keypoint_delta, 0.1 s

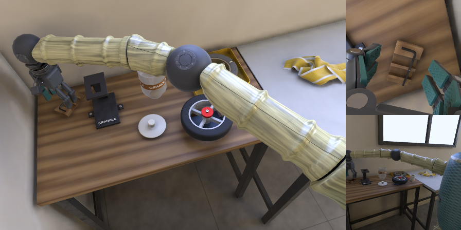R -450 737 596, -1 100 -1, -91 0 41, 84. Camera 1612, -5 82 56, 100 6 0

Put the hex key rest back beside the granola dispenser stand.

R511463478505499498495499502
